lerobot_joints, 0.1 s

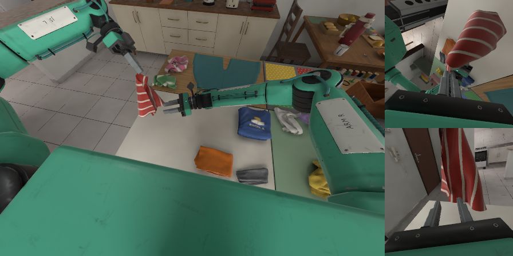R joints 85 5 -120 80 29 37 49, 504 230 1015, -31 94 -17, 95 31 1, 36. L joints 98 64 -91 94 -41 93 -37, 524 311 1198, -34 -62 -71, 83 15 -53, 2. Torso joints 725. Base. Head 12 58. Camera 124 17 1501, 51 11 -85, 21 -98 0
{"right_j1.pos": 85.4, "right_j2.pos": 5.3, "right_j3.pos": -120.3, "right_j4.pos": 80.2, "right_j5.pos": 29.0, "right_j6.pos": 36.6, "right_j7.pos": 49.2, "right_grip.pos": 33, "left_j1.pos": 97.9, "left_j2.pos": 64.4, "left_j3.pos": -91.4, "left_j4.pos": 93.9, "left_j5.pos": -41.2, "left_j6.pos": 93.1, "left_j7.pos": -37.0, "left_grip.pos": 1, "t1.pos": 725.4, "forward.pos": 0.0, "left.pos": 0.0, "turn_left.pos": 0.0, "pan.pos": 11.9, "tilt.pos": 58.0}

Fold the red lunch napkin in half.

{"right_j1.pos": 85.1, "right_j2.pos": 4.1, "right_j3.pos": -119.5, "right_j4.pos": 80.1, "right_j5.pos": 29.4, "right_j6.pos": 35.0, "right_j7.pos": 49.3, "right_grip.pos": 33, "left_j1.pos": 97.9, "left_j2.pos": 64.4, "left_j3.pos": -91.4, "left_j4.pos": 93.9, "left_j5.pos": -41.2, "left_j6.pos": 93.2, "left_j7.pos": -37.0, "left_grip.pos": 0, "t1.pos": 725.4, "forward.pos": -0.1, "left.pos": 0.0, "turn_left.pos": 0.0, "pan.pos": 11.9, "tilt.pos": 58.0}
